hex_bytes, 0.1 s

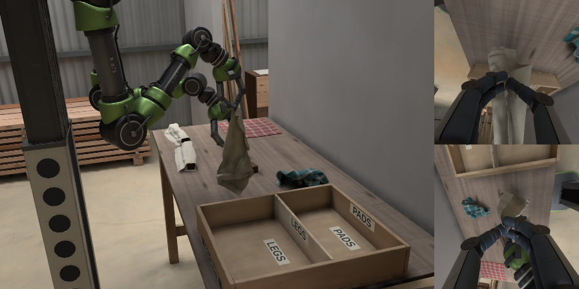R 39 332 1245, 16 99 4, -96 17 -24, 0, tips 0 -4 144, 12 2 144, -12 2 145. L 13 481 1297, 16 87 -48, 95 0 31, 0, tips 0 8 145, 12 -7 147, -12 -7 147. Base. Camera 685, -2 35 94, 100 4 0

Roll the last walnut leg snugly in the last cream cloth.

800800800800800800FFF800800800800800800800800800800800800800800800FF68007E480180081A80180081B801800800800
